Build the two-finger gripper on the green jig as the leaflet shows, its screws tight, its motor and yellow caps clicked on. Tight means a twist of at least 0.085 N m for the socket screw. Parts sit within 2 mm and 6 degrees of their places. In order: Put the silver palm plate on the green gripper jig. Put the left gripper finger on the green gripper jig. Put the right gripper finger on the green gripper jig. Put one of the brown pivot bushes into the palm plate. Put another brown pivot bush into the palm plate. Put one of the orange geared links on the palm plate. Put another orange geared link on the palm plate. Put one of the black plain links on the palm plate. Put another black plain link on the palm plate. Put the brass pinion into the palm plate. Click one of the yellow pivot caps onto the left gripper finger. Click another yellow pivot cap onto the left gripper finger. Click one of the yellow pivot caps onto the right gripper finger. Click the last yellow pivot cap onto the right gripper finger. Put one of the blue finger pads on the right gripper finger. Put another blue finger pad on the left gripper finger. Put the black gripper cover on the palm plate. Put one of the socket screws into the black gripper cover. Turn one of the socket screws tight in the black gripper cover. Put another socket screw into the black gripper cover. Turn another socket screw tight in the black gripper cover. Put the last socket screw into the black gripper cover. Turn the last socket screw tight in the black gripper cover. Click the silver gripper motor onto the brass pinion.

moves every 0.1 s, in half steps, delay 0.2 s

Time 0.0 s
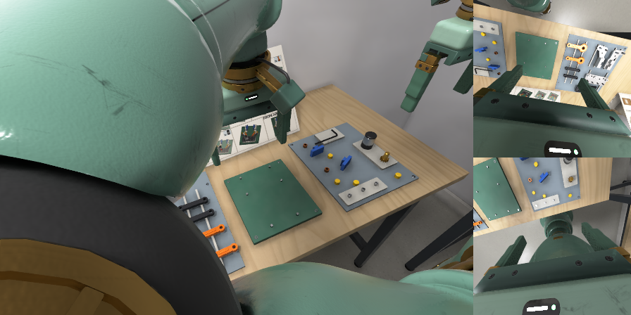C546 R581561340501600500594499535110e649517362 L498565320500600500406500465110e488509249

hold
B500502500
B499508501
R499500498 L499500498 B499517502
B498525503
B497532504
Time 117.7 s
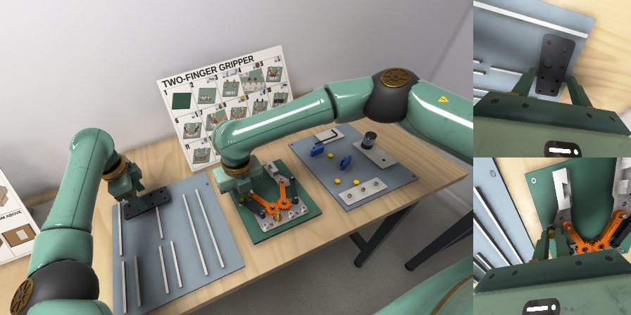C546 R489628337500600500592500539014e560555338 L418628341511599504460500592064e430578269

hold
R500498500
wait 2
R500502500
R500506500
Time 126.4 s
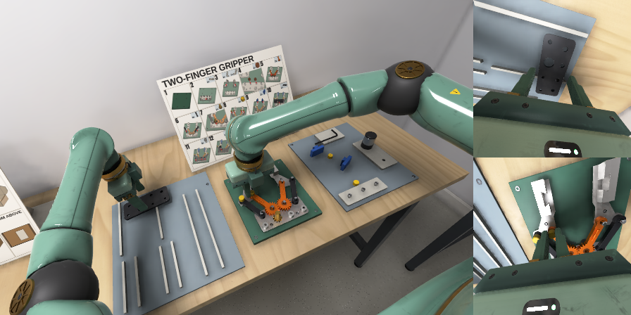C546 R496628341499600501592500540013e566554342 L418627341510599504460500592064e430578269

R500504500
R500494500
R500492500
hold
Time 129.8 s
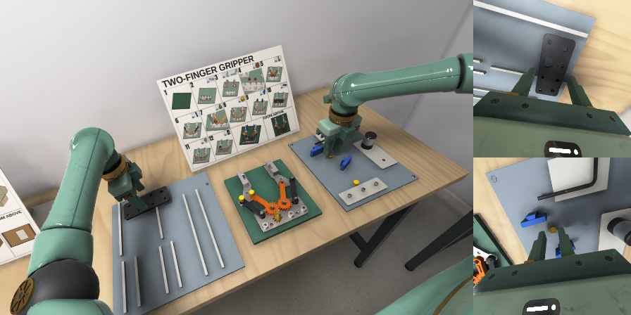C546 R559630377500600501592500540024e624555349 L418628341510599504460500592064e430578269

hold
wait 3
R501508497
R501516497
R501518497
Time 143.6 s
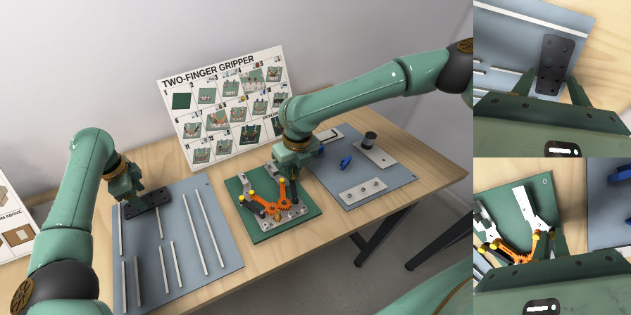C546 R525627353500600501592500539014e595551351 L418628341510599504460500592064e430578269

hold
hold
hold
R500504500
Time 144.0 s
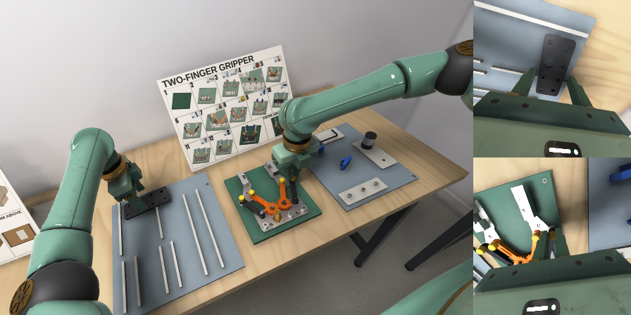C546 R525628353500600501592500539014e595552351 L418628341510599504460500592064e430578269

R500494500
R500492500
hold
hold
R500496500
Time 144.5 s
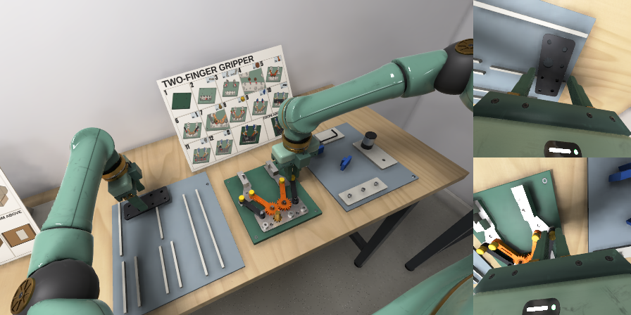C546 R525628353500600501592500539014e595551351 L418628342510599504460500592064e430578269

hold
hold
R500502500
R500506500
hold
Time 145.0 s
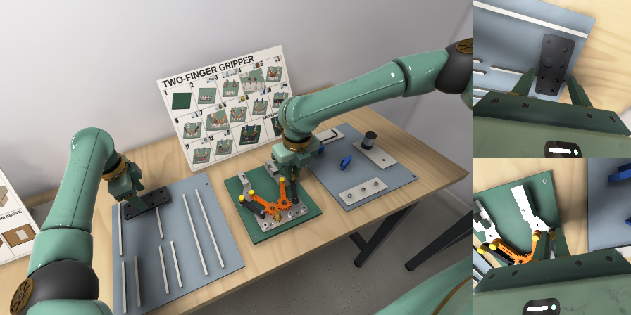C546 R525627353500600501592499539014e595551351 L418628341510599504460500592064e430578269

R500500500500500500515
R500500500500500500507
R502498499
R502482499
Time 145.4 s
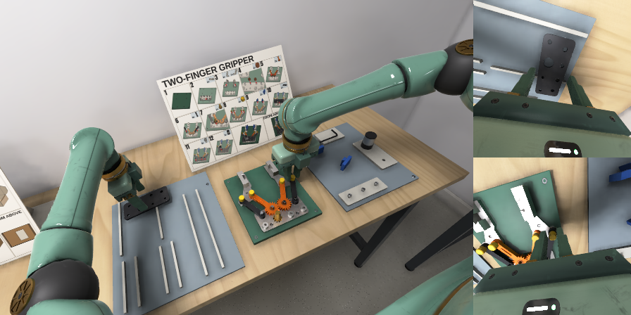C546 R525628353500600501592500539029e595552351 L418628341510599504460500592064e430578269

R502462499500498500500
R505448502500490500500
R511444511500478500506
R524462527500456500500
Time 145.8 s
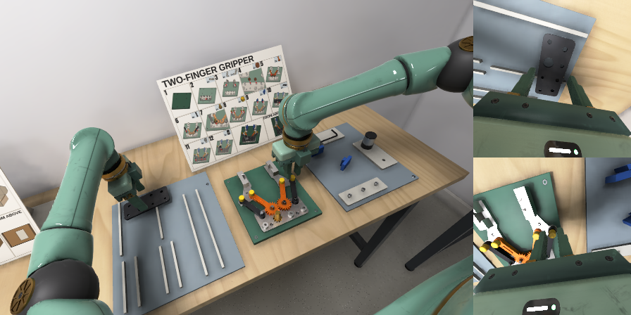C546 R525625353500600501592500539021e596550351 L418628341510599504460500592064e430578269

R535484540500434500500
R544504549500420500500
R548514554502412499500
R548518554502410499500
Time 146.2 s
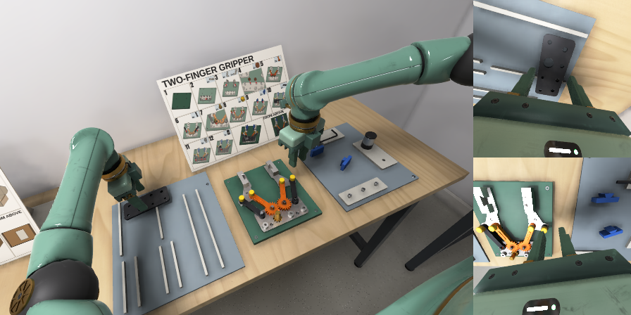C546 R530617358500600501575500566027e602548351 L418628341510599504460500592064e430578269

R549518556502410499500
R548516554502410499500
R548516554502412499500
R540516546502422499500
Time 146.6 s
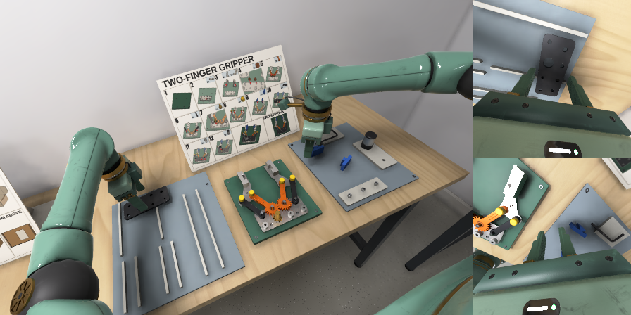C546 R540620370499600500520500598027e611557351 L418628341510599504460500592064e430578269

R532516537502438499500
R522518521502460499500
R511518511500478500500
R503512503
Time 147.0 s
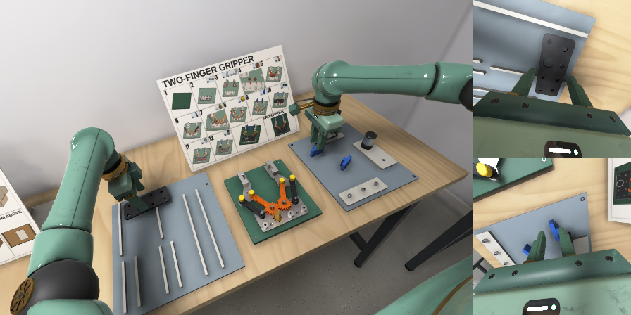C546 R548624381499600500464499593027e616564351 L418628341510599504460500592064e430578269

hold
hold
hold
hold
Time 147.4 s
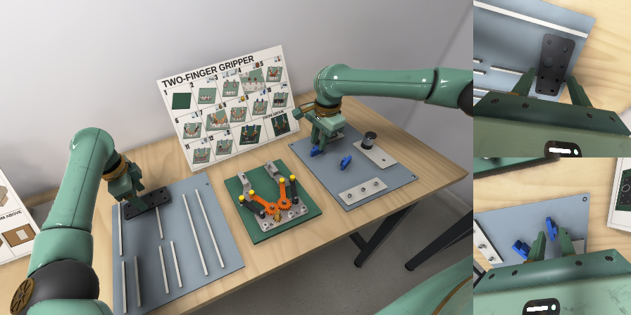C546 R550626382499600500455500589027e616566351 L418628341510599504460500592064e430578269

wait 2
R500508500502502499500
R499518503
R500520500
R500516500
hold
